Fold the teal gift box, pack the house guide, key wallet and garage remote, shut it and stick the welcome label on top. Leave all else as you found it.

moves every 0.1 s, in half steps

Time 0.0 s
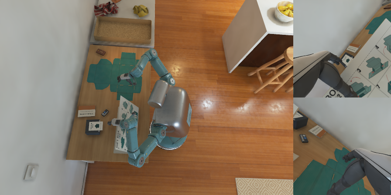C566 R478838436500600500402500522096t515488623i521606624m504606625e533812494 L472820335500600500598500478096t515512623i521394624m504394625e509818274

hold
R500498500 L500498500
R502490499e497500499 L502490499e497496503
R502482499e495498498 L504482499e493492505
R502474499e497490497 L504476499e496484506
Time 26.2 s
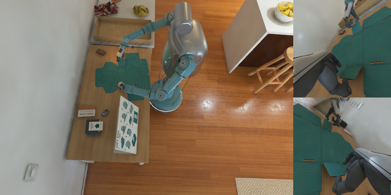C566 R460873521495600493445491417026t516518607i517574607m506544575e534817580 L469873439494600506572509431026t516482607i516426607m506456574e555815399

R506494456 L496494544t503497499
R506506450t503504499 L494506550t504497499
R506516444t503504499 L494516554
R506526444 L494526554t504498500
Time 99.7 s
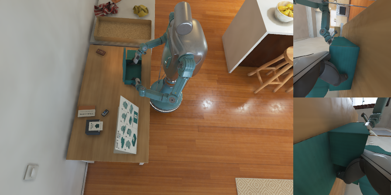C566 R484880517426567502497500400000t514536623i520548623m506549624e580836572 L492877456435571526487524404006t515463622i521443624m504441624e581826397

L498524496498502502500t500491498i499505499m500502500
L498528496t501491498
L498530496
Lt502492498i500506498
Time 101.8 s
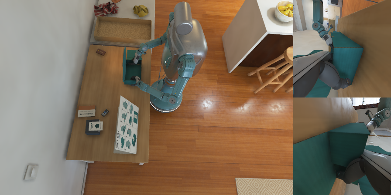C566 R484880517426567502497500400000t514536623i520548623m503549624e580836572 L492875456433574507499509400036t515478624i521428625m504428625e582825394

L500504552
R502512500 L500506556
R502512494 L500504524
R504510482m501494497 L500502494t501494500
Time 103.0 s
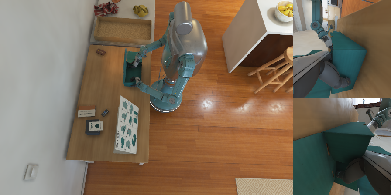C566 R484881507425567503496501400000t516536623i519550624m504547624e578837567 L492875454433574508498509400035t516477625i521428625m504428625e582824393

hold
Lt500498499
L498502486
Rt504524490i500482490m500497498 L498502460t500499499
L498502448t499500500
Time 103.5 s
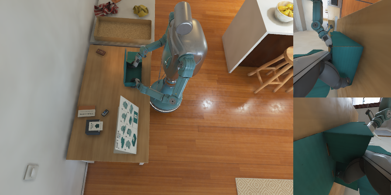C566 R484880507425567503496500400000t516536623i520550624m504547624e578837567 L492875449433574508498509400033t516476624i521428625m504428625e582822391

L500500458t499502501
L500500472t499502501
R502510500500500500500 L498502476t500502500
L498502480
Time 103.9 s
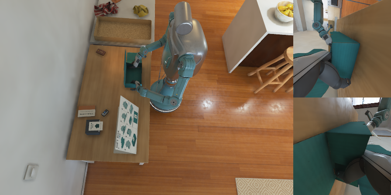C566 R484881506426567503496500400000t516536623i521549624m504548624e578837566 L492875444433574508498509400037t515478624i521426626m504426626e583820388

Li500502500m501502500
hold
Rt504523490m501494497 Lm501504499
Li500504499m500504499
R500508504t502512496i499491496m500497499 L502488500502502498500
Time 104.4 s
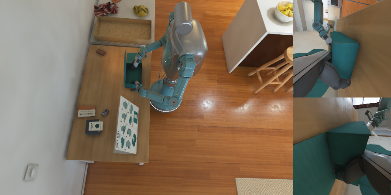C566 R484881506426567503496500400000t515536623i521548624m504548624e578837566 L492875443433574508498509400038t515479624i521426626m505426626e583820388

R500506508t501500500i500500501m499500500 L510466508506506496500m500505499
R500504508t500499500i500501500m500501500 L522436518506502490500
R500504506t500499500i500502500m500502500 L538412526500492480500i500502500e510476472
R500486504t500499500i500503500m500502500 L536418532500476472500i500500501m500500499e508496492
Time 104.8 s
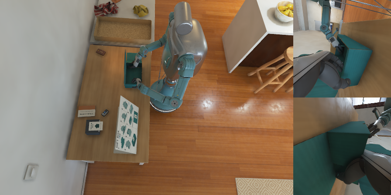C566 R484880507426567503496500400001t515533623i521550624m504550625e579837567 L497863446439579509499511401034t515479624i521430625m505430625e585816383

R500458504t500498500i500503500m500503500 L516448540506458468500i500499500m500498500e500526528
R498422504498502502500t500495500i500507500m500507500e502498508 L498474546512444468500i500498500e494548560
R500396506496504498500t500490500i500514500m500515500e490494520 L488488546516438466500e491558582
R506404518486514488500t500485501i500518501m500520501 L484494546518434466500i500499500
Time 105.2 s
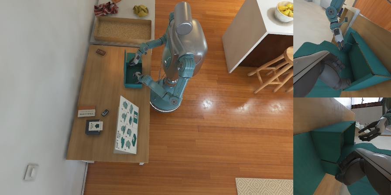C566 R484866508426568503495499400015t515528623i521558624m503559625e579837569 L499856455459591496538513408035t515479624i521428625m504429625e584825394

R510440536472528476500t500483501i501521501m500520501 L482496548518434468500
R516474552462538466500t500486501i500516501m501515501 L484496548518434468500
R518490562456544462500t500493500i500510500m501509500e534496518 L486496546518434466500
R519496564454546460500t500499500 L486502544516440470500e465514576
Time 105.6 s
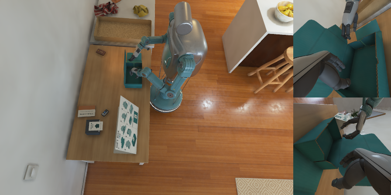C566 R488858518444583500468478408053t515511625i521580625m504580626e584836571 L496855465485599495579509440036t515479624i521428625m504428625e579834416

R519500566454546460500e536494514 L486514542512450474500e462500542
R521502564454546460500e534492518 L490534532508464482500e470494512
R519500566456548460500e534492510 L496558526504482492500e488494494
R519502568456548460500e530494504 L498576522e504500496
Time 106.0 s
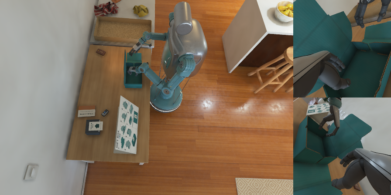C566 R493858532468594484431466436054t515512625i521581625m504582626e591835574 L495862472500600500593500464036t515479624i521428625m504428625e573833421

R517506568458546458500e524492516 L500580520e504500496
R511514572462548456500e510496512 L502572520e500500494
R501520576468548452500 L500556514
R497524566474544454500 L500542508
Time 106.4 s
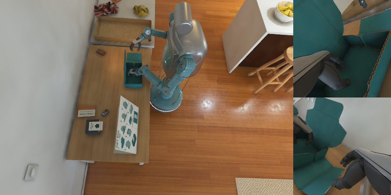C566 R497860546490593464405480474054t515512625i521581625m504582626e594834575 L495877476500600499593500464036t515479624i521428625m504428625e573833421

R494520552482534462500 L500530504502500500500
R496514534490522476500 L500526500
R498504516496510490500 L500526500
L502526498
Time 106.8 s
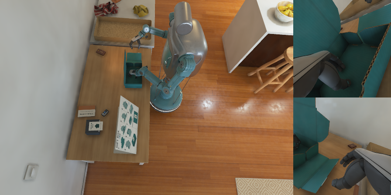C566 R497863554501590456400497493054t515512625i521581625m504582626e590835575 L494881477500600501593501464037t514480624i521428625m504428625e573833422

L504528496t501499500
Lt501495500i500502500m500501500
Lt501490499i500504499m500502499
Lt502486498i500507499m500503499
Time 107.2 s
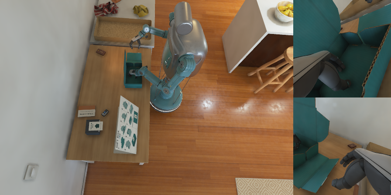C566 R497863554501590456400497493054t515512625i521581625m504582626e590835575 L494881477500600501593500464037t514481624i521429625m505429625e573833422

Re502492522
R496502500e505476564
Re501462594 Lt502489499i500501500
Re495452600 Lt501492500i500499501m500499501
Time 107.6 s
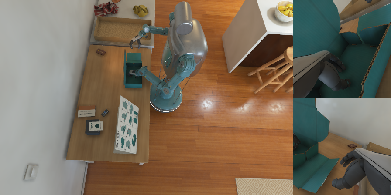C566 R497863554501590456400497493054t515512625i521581625m504582626e591830587 L495881477501600501593500463032t514479623i521434624m505431624e573833422

Re487444596 Lt501493500
Re479438590 Lt501494500i500497501m500498501
Re473436582 Lt501495500
Re467434574 Lt501496500i500495500
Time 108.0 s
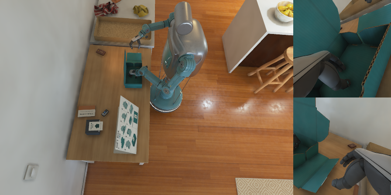C566 R497863554500590456400497493054t515512625i521581625m504582626e587818606 L495881477501600501593500463032t514480624i521434625m505431625e573833422

Re461434564
Re458434554 Lt501497501m500498501
Re456436544 Li500497501
Re458442534 Lt501497500
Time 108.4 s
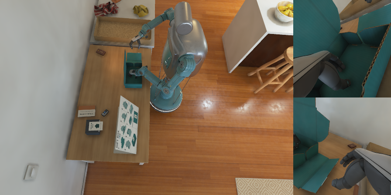C566 R497863554500590456400497493054t515512625i521581625m504582626e578804618 L495881477501600500593500463035t514480624i521430625m505430625e573833422

Re460448526
Re460452522 Lt501497500
Re464458516
Re466462512
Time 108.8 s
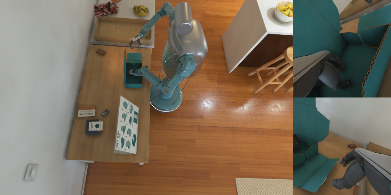C566 R497863554500590456400497493054t515512625i521581625m504582626e570794623 L494881477500600501593500463035t514480624i521430625m505430625e573834422

Re470466508 Lt501496500i500499500
Re472470506
Re474472504
Re476476502 Lt501495500
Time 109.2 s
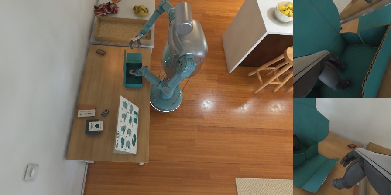C566 R497863554500590456400497493054t515512625i521581625m504582626e564787624 L494881477500600500593500463035t514480624i521430625m505430625e573833422

Re478476502 Li500501500
Lt501494500m500499500
hold
hold
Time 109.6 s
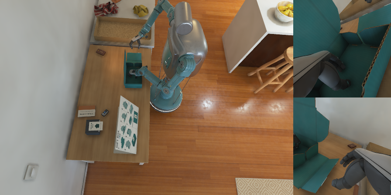C566 R497863554500590456400497493054t515512625i521581625m504582626e561784624 L494881477500600500593500463036t514480624i521430625m505430625e573833422

hold
R498546494
R500588486
R500586468494498500500
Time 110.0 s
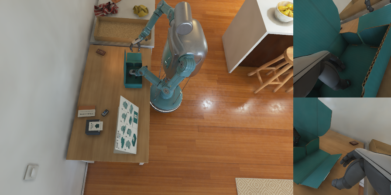C566 R497875552501590455400497492054t515512625i521581625m504582626e561791622 L494881477501600500593500463036t514480624i521430625m505429625e573833422

R498558454490500500500
R498530446502500500500e488544472
R500512446518500500500e474528472
R498504446532500500500 Lt501495500
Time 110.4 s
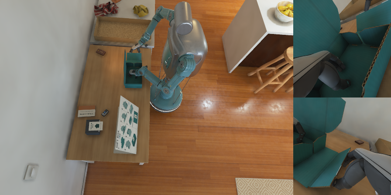C566 R497880541501592460400497492054t515512625i521581625m504582626e558802615 L494881477501600500593500463036t514480624i521430625m505429625e573833422

R500506448540500500500
R500504458530500500500
R500498470516500500500
R500484478i501500501
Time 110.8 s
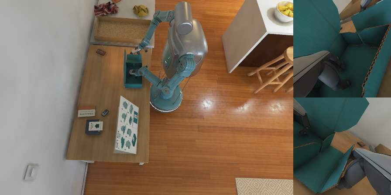C566 R497880534500597478400498492054t515512625i520581625m504582626e553808608 L494881477501600500593500463036t514480624i521430625m505429625e573833422

R500468476500496502500
R500458474498488508500
R504456470498476518500
R506458470498454536500i503501500
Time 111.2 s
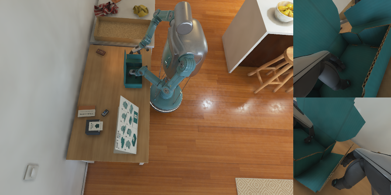C566 R497871530492597477403487482054t515512625i519581626m504582626e552806609 L494881477501600500593500463036t514481624i521430625m505429625e573833422

R508464472500436550500
R508474478500436550500i504500500
R502480484498446544500
R498484486498452538500
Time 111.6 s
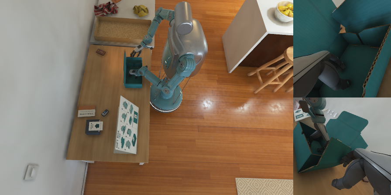C566 R497865526469590469429457445054t515512625i523581626m504582626e558804614 L494881477501600501593500463036t514480624i521430625m505429625e573833422

R496486484500452538500
R496486476500446544500i500501500
R494488470500442548500
R494494466500446548500i499502499e546574446
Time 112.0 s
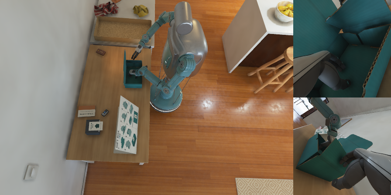C566 R496861520456578455473441424054t515512625i523580626m504582626e567812610 L494881477501600501593500463036t514480624i521430625m505429625e573833422

R496504452492460544500e531576428
R498512438488478538500
R500518438494496526500i499502500
R500520450506506516500
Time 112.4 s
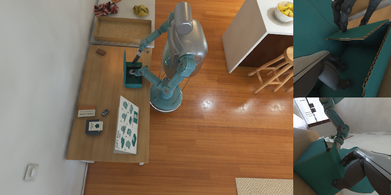C566 R495863508445563445498434425055t515512625i521582625m504582626e573826595 L494881477501600500593500463036t514480624i521430625m505429625e573833422

R500518470516506510500
R500514484524506508500
R500512488526504506500i500499501
R498510484524504504500i501499501
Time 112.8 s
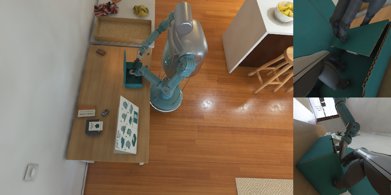C566 R495866504439568459499447415056t514512625i520583625m504582626e568824597 L494881477500600500593500463036t514480624i521430625m505429625e573833422

R498514488526504506500t501502500m500499500
R496526492528506510500t502508500i500496500m500498500
R492534496530506512500t502510499m500497499
R488532500530504506500
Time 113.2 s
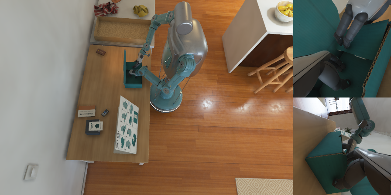C566 R495871504432570476498466406050t514515624i521580625m504579625e548813600 L494881477500600500593500463036t514480624i521430625m505429625e573833422

R486526502526500500500t503507500i500497500
R486522502524500498500t503507500i500494499m500497500
R486520504524500498500t502507500i500493499
R488518504524500498500t501508499i500492499m500496500
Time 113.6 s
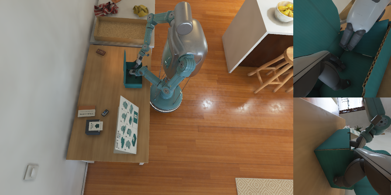C566 R492875505433573489498483401040t516521624i520575625m504576625e537808597 L494881477500600500593500463036t514480624i521430625m505429625e573833422

R488516504522500500500t500509499i500493500m500496500
R488514504520500500500t500509498i500493499m500495499
R486512506516498498500t500509498i500493499m500495499
R486508510504492498500t500509499i500493499m500495500
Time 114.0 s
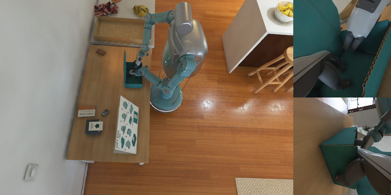C566 R491877507433574497500496400027t516528623i520570624m504570624e531804594 L495881477500600500593500463035t514480624i521430625m505429625e573833422

R486506514494490500500t500508499i500492499m500496500
R488506512494494500500t500509498i500490498m500496499 Li500500501
Rt500509498i500487497m500495499
Rt500509498i500486497m500494499 Lt501496500i500499500
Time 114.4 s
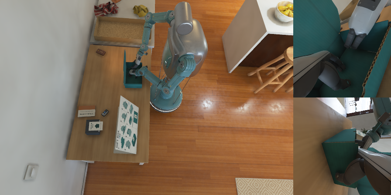C566 R490877507434574492504492400020t516532623i521569624m504567624e532804596 L494881477500600501593500463035t514480624i521431625m505429625e573833422

Rt500510498i499486497 Lt501496500
Rt501512497i499485497m500495499 Lt501497500m500499500
Rt501513496i499485496m500494498
Rt501515495i499484495m500493498 Lt501496500
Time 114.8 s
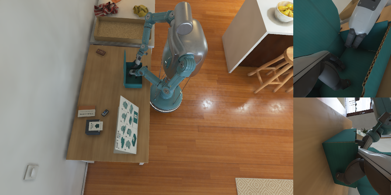C566 R491877508434574492504493400017t515534623i521566625m504565624e532804596 L495881477500600501593500463036t514480624i521430625m505429625e573833422

Rt501516495i499484495m500493498 Lt501495500i500501500m500501500
Rt502516495i499483495m500493498 Lt501494500
Rt502517494i499483494m500493497
Rt502519493i499482494m500492497
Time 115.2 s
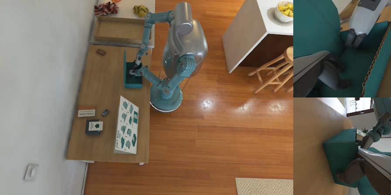C566 R491878508434575492503493400015t515534623i521565625m504563624e532804596 L495881477500600501593500463035t514480624i521430625m505430625e573833422

R490502504498498502500 Lt501495500
R490498506490492502500t503521493i500481494m500491497 Lt501496500m500499500
R488496508482486502500 Li500499500
R490494508478480502500t503522492i499481493 Lt501497500
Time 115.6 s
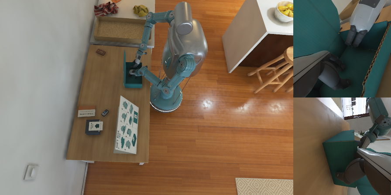C566 R490877508435574483510485402013t516534623i522563625m504562624e535805598 L494881477500600501593500463035t514479624i521430625m505429625e573833422

R492496508478480502500
R492498510484486502500 Lt501496500i500501500
R494500508492492504500
Lt501495500m500501500
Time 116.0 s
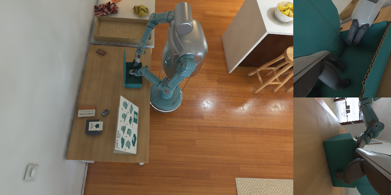C566 R490877508437572473516478404012t517534623i521562625m504561624e542810600 L494881477500600501593500463035t515479624i521429625m505429625e573833422

hold
Rt500522491
hold
R494506504 Lt501496500
R494514504 Lm500499500
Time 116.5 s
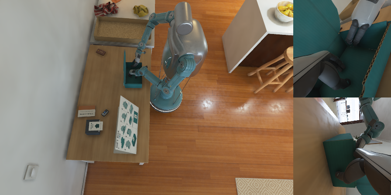C566 R490877508437573473516478404012t517535623i521562625m504561624e542809600 L495881477500600501593500463034t515479624i521429625m505430625e573833422

R494518506 Lt501497500
R494524506t502523490i499485494 Li500501500
R494528504
R494530504 Lt501497500
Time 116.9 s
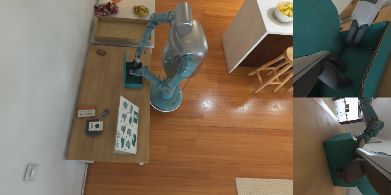C566 R490877508437573473514477404011t516536623i521561625m504561624e543810600 L495881477500600501593500463034t515478624i521429625m505429625e573833422

hold
R496532504
Lt501497500
R498530502
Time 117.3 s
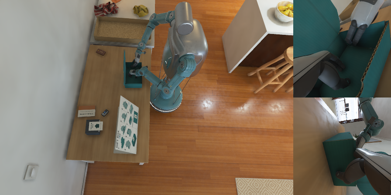C566 R489877509437573474513477404010t516536622i521561624m504561624e543810600 L495881477500600501593501463033t515477624i521429625m505429625e573833422

R500518500
R502502500
R502496500
R500494498t503524491i499483494m501491497
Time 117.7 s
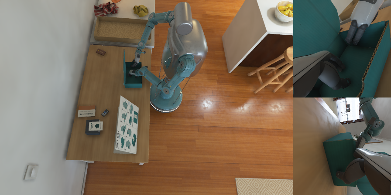C566 R489877509437574474515479403009t516537622i521561625m504561624e541808600 L494881477500600501593500463033t515478624i521430625m505429625e573834422

R500500496498498508500 Lt500496500i500501500m500501500
R500508496504502506500 Lt500495500
R500514494510506506500t502525489m500491496
R502518492512510506500e472492480 Lt500496500
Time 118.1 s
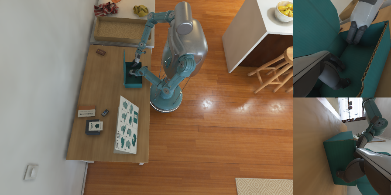C566 R489877509436574480511483402004t516539623i522557624m505559624e537806599 L494881477500600501593501463033t515477624i521430625m505430625e573833422

R502520490514512504500e470494474 Lt500497500
R500522490516514504500 Lt500498500i500500501m500499500
R500522490516512506500 Lt500499500
R500520492510508504500 Li500499500
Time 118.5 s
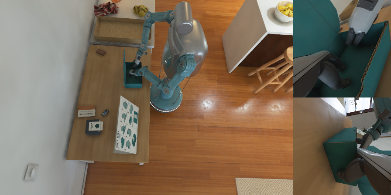C566 R489878509434575494502494400003t513539622i521556624m504558623e530802595 L494881477499600501593501464033t515478624i521430625m505429625e573833422

R500520494506504502500
Lt500500501
Lt500498500
Lt501496500i500501500m500501500
R500518496500498500500t505521491i499490495m500495498
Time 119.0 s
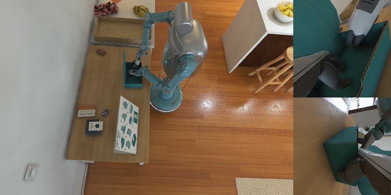C566 R489878509433574497500496400003t513538623i521556623m504558623e530802594 L495881477500600501593501464033t515477623i521430625m505429625e573833422

R498508498492492500500t504517493i499492497m500496499
R498498500484484500500t504514495i499494498m500497500
R498494500478480500500t503513495i500495498m500498499
R498492498474478502500t502512496i500496498 Lt500497500
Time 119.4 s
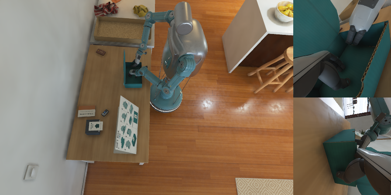C566 R489877509434574485508487401005t515537623i521556623m504557624e534804598 L494881477500600501593500463033t515477623i521430625m505430625e573833422

R498494500478478502500t501511496i500497499m500499499 Lm500499500
R498506502486484502500i500499500m500501500 Lt500498500
R498514500t499512496
R500520500t499511496 Lt500497500
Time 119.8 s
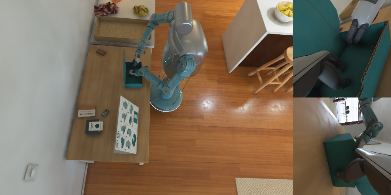C566 R489877509437572471517477404007t515535623i521556624m504558623e544811600 L495881477500600501593501463033t515477623i521430625m505429625e573833422

R500524500500498504500i500499499m500499500
R498526500t502511497i500498499 Lt500497500
R498528500t502510497
R498526498
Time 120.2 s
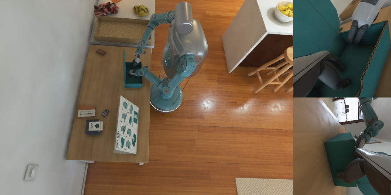C566 R489878509437573472515476404006t513536623i521556623m504558624e544811600 L495881477499600501593501464033t515477623i521429625m505429625e573833422

R498526498
hold
hold
R492512500498490508500t502506499i500499500m500499500
R488500502496484508500t500501500m500499500
